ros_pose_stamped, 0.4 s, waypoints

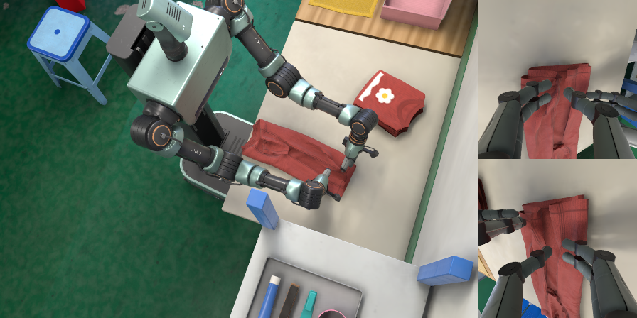R 557 -56 56, 0 49 -87, -4 -87 -49, 14, tips 0 -16 146, 12 15 146, -12 15 146. L 605 23 62, -3 -40 -92, -5 -91 40, 18, tips 0 18 146, 12 -17 146, -12 -17 146. Base. Camera 709 -450 1695, -27 19 -94, 88 46 -16
right_pose: {position: {x: 0.5575, y: -0.0564, z: 0.0556}, orientation: {x: -0.967, y: 0.018, z: 0.007, w: 0.252}}
right_gripper: {position: 0.0145}
right_thumb: {thumb_x: 0.0000, thumb_y: -0.0164, thumb_z: 0.1458}
right_index: {index_x: 0.0115, index_y: 0.0153, index_z: 0.1463}
right_middle: {middle_x: -0.0115, middle_y: 0.0152, middle_z: 0.1464}
left_pose: {position: {x: 0.6055, y: 0.0232, z: 0.0620}, orientation: {x: 0.978, y: -0.029, z: -0.007, w: 0.205}}
left_gripper: {position: 0.0182}
left_thumb: {thumb_x: 0.0000, thumb_y: 0.0183, thumb_z: 0.1455}
left_index: {index_x: 0.0115, index_y: -0.0171, index_z: 0.1463}
left_middle: {middle_x: -0.0115, middle_y: -0.0170, middle_z: 0.1465}
base: {forward: 0.0000, left: 0.0000, turn_left: 0.000}

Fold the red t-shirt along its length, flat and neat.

right_pose: {position: {x: 0.6009, y: -0.0869, z: 0.0568}, orientation: {x: -0.990, y: 0.022, z: -0.005, w: 0.142}}
right_gripper: {position: 0.0193}
right_thumb: {thumb_x: 0.0000, thumb_y: -0.0198, thumb_z: 0.1458}
right_index: {index_x: 0.0115, index_y: 0.0186, index_z: 0.1463}
right_middle: {middle_x: -0.0115, middle_y: 0.0176, middle_z: 0.1464}
left_pose: {position: {x: 0.6013, y: 0.0647, z: 0.0570}, orientation: {x: 0.990, y: -0.025, z: -0.003, w: 0.138}}
left_gripper: {position: 0.0200}
left_thumb: {thumb_x: 0.0000, thumb_y: 0.0188, thumb_z: 0.1455}
left_index: {index_x: 0.0115, index_y: -0.0177, index_z: 0.1461}
left_middle: {middle_x: -0.0115, middle_y: -0.0172, middle_z: 0.1464}
base: {forward: 0.0000, left: -0.0002, turn_left: 0.000}
